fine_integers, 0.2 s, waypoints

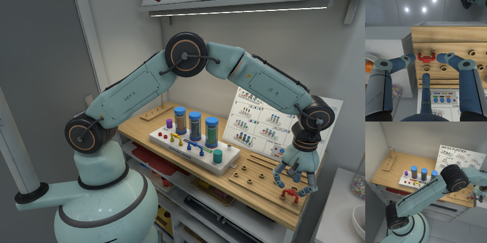R -185 -601 96, 0 -1 -100, 98 19 0, 48, tips 0 -32 147, 27 16 147, -28 16 147. Base. Camera -599 -226 591, 87 -9 -48, -13 -99 -5
-18508,-60115,9589,19933,24209,-137,4770,0,-3164,14657,2743,1592,14652,-2779,1624,14657,0,0,0

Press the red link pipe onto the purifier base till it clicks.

-18402,-60209,9289,19932,24203,-161,4249,0,-2664,14657,2343,1392,14652,-2379,1324,14657,23,0,1
